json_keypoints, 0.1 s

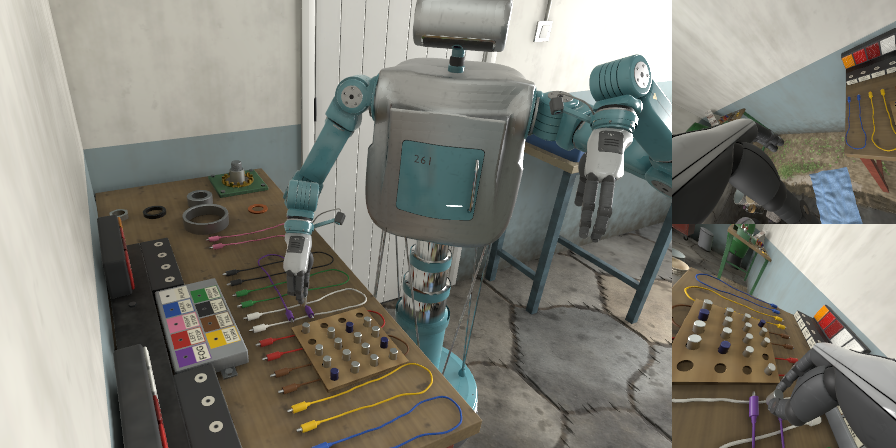R 466 -235 907, 3 9 -100, 100 7 4, 3, tips 15 34 124, 16 60 125, 7 43 71. L 489 265 1215, 0 0 -100, -100 0 0, 96, tips 15 12 123, 21 -106 124, 4 -106 125. Base. Camera 1286 83 1578, -84 -25 -49, -30 95 3
{"right": {"points": [462.2, -245.3, 1026.8, 454.4, -235.6, 907.0, 476.8, -233.9, 907.8], "thumb": [15.4, 34.0, 123.7], "index": [15.8, 59.6, 125.0], "middle": [6.6, 43.5, 71.3]}, "left": {"points": [489.4, 264.9, 1334.8, 431.4, 264.8, 1214.8, 547.4, 264.8, 1214.8], "thumb": [15.2, 12.0, 123.1], "index": [21.2, -105.7, 124.2], "middle": [4.1, -106.2, 125.3]}, "base": [0.0, 0.0, 0.000]}

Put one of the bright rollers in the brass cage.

{"right": {"points": [436.0, -294.6, 1035.9, 429.7, -284.7, 916.1, 449.7, -285.3, 916.6], "thumb": [16.4, 46.8, 119.8], "index": [17.6, 47.7, 121.2], "middle": [6.5, 43.4, 68.9]}, "left": {"points": [489.3, 264.9, 1334.8, 431.3, 264.8, 1214.8, 547.3, 264.8, 1214.8]}}
